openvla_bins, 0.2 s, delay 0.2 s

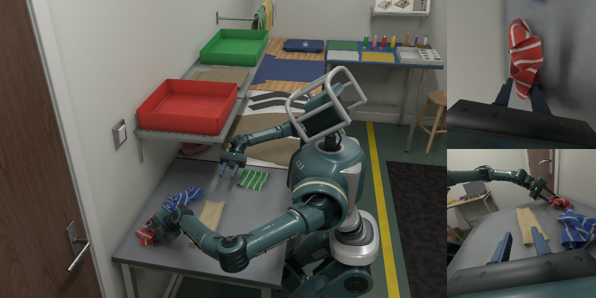R 15 112 1751, -30 68 -67, -95 -14 29, 40. L -268 317 1557, -62 40 68, 59 81 7, 35. Base. Camera 1095, -3 -86 -51

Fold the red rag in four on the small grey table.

128 128 128 128 128 128 93 128 125 127 128 128 127 50 128 128 128
